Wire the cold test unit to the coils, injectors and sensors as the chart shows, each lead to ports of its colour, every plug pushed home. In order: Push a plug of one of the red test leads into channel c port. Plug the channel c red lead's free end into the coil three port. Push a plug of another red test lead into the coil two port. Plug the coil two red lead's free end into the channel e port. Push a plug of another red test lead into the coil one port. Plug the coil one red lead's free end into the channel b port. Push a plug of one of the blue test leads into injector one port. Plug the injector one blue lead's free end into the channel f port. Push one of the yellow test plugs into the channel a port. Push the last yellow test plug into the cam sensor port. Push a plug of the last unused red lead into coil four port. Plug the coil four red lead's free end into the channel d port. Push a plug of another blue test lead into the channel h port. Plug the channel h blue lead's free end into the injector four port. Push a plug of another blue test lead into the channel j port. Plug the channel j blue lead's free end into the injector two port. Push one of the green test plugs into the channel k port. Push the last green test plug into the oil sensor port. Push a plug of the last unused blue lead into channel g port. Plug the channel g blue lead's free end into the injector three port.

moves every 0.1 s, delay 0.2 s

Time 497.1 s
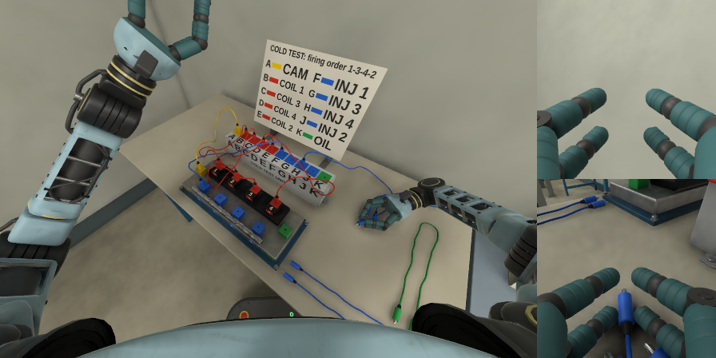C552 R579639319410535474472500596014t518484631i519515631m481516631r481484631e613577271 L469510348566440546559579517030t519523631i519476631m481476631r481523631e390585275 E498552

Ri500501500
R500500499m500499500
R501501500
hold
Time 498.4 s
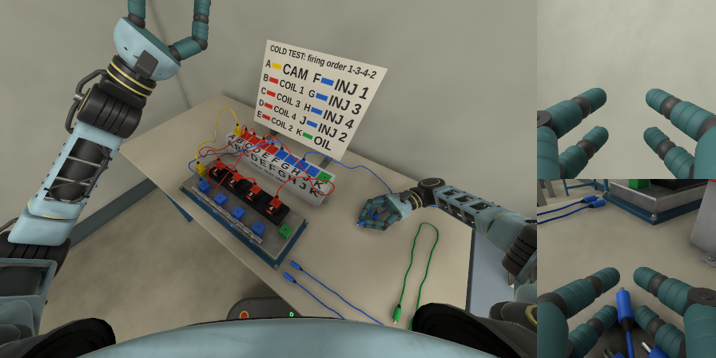C552 R579639319410535474472500596006t518489631i519512631m481513631r481485632e613577271 L469510348566440546559579517030t519523631i519476631m481476631r481523631e390585275 E498552

Rt500505500i500494500
Rt500503498i500496498m500493498r500508497
Rt500505496i500491494m500487495r500514494
Rt500509494i500485491m500481492r500520491
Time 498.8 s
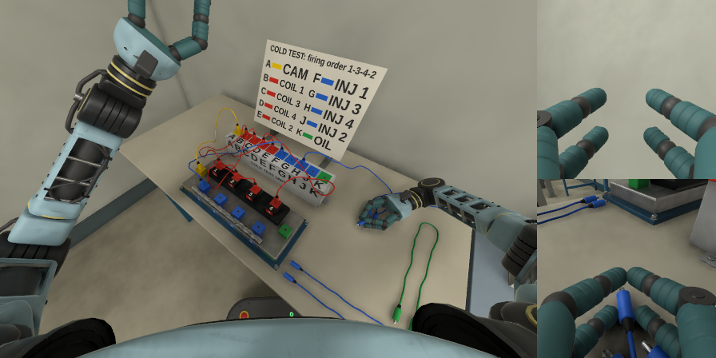C552 R579639319410535474472500596000t518494632i519507632m481514631r481485632e613577271 L469510348566440546559579517030t519523631i519476631m481476631r481523631e390585275 E498552

R499499499t500510495i500484491m500481491r500520491
R499495499i500485492
R499490499
R500482499
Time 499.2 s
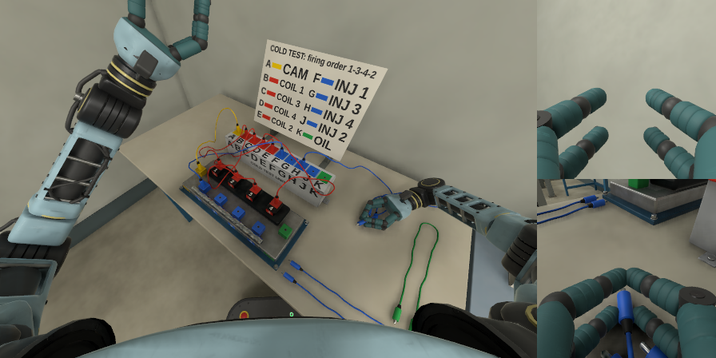C552 R579639319410535474472500596000t518495630i519506630m481512631r481487631e613577271 L469510348566440546559579517030t519523631i519476631m481476631r481523631e390585275 E498552

R500478498
R500483498
R499490499
hold
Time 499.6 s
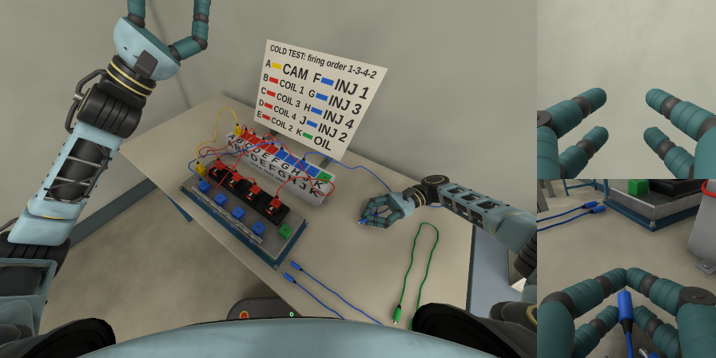C552 R579633319410536474472500596000t518495630i519506630m481512631r481487631e616574269 L469510348566440546559579517030t519523631i519476631m481476631r481523631e390585275 E498552

hold
hold
R494492498500500498500
R487485497501500495500
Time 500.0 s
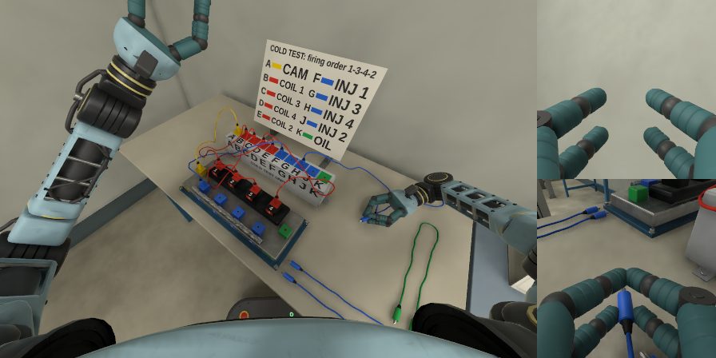C552 R579632319410535474472500596000t518495630i519506630m481512631r481487631e616573268 L469510348566440546559579517030t519523631i519476631m481476631r481523631e390585275 E498552

R475477496502500489500
R465473494503500485500
R455472493503500481500
R449472492504501478500
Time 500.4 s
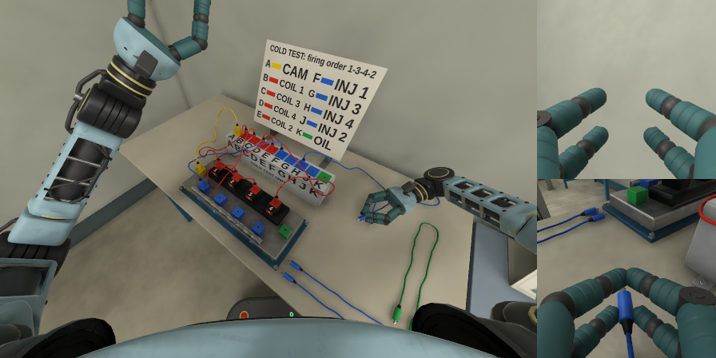C552 R572627318414545475472502596000t518495630i519506630m481512631r481487631e619567264 L469510348566440546559579517030t519523631i519476631m481476631r481523631e390585275 E498552

R446473492504501477500
R445474492505502477500
R444474492505502477500
R444474492505502477500e493497522
